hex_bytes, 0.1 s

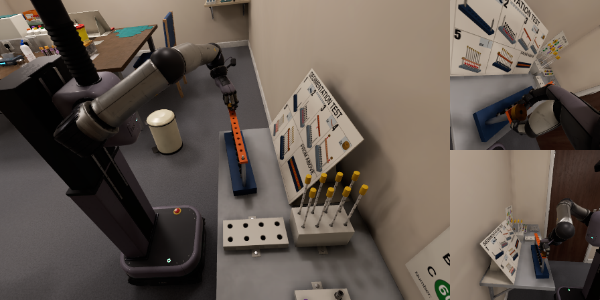R -20 462 760, 0 100 0, 44 0 -90, 27, tips 11 19 105, 20 59 106, 5 58 105, -8 34 50. Base. Camera 1437, -6 67 74, 100 9 0

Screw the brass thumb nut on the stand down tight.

7FE7FD8027F88025769A5800800800800800800800800800800800800800800800
